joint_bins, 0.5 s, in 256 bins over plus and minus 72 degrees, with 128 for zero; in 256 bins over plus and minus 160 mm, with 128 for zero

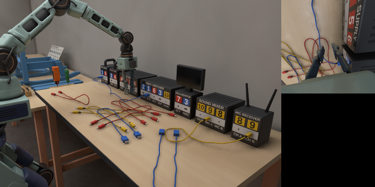R joints -13 46 -28 82 19 56 64, 609 -65 60, 1 -7 -100, 99 15 0, 32. Torso joints 315. Base. Camera -68 -1044 415, 58 76 -30, 79 -61 0

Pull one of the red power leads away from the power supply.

128 133 128 130 132 122 126 29 128 128 128 128
